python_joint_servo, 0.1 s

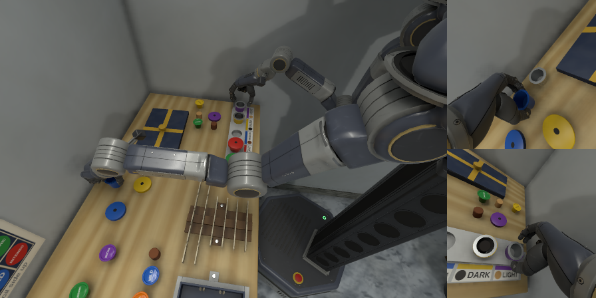R joints -4 15 -13 99 -2 -76 7, 508 -92 66, 2 0 -100, 98 17 2, 53, tips 15 13 124, 24 81 125, 7 81 125, -10 41 65, -21 40 59. L joints 24 43 14 54 8 -62 -28, 616 460 34, 2 0 -100, -98 -17 -2, 36, tips 15 -22 124, 24 -73 125, 7 -73 125, -10 -40 59, -22 -40 53. Torso joints 564. Base. Camera 162 528 595, 36 -53 -77, -80 -60 4
right.servo_j([-0.072, 0.266, -0.223, 1.736, -0.028, -1.335, 0.130])
right.gripper.move(0.053)
right.move_thumb(0.015, 0.013, 0.124)
right.move_index(0.024, 0.081, 0.125)
right.move_middle(0.007, 0.081, 0.125)
right.move_ring(-0.010, 0.041, 0.065)
right.move_little(-0.021, 0.040, 0.059)
left.servo_j([0.413, 0.743, 0.242, 0.947, 0.137, -1.076, -0.497])
left.gripper.move(0.036)
left.move_thumb(0.015, -0.022, 0.124)
left.move_index(0.024, -0.073, 0.125)
left.move_middle(0.007, -0.073, 0.125)
left.move_ring(-0.010, -0.040, 0.059)
left.move_little(-0.022, -0.040, 0.053)
torso.move(0.564)
base.move(0.000, 0.000, 0.000)

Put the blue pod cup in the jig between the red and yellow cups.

right.servo_j([-0.074, 0.315, -0.219, 1.774, -0.012, -1.421, 0.126])
right.gripper.move(0.043)
right.move_thumb(0.015, 0.019, 0.124)
right.move_index(0.024, 0.076, 0.125)
right.move_middle(0.007, 0.076, 0.125)
right.move_ring(-0.010, 0.040, 0.066)
left.servo_j([0.408, 0.763, 0.236, 1.022, 0.126, -1.167, -0.473])
left.gripper.move(0.022)
left.move_thumb(0.016, -0.030, 0.123)
left.move_index(0.023, -0.069, 0.125)
left.move_middle(0.007, -0.070, 0.124)
left.move_ring(-0.010, -0.041, 0.058)
left.move_little(-0.021, -0.040, 0.053)
base.move(0.000, 0.000, -0.001)
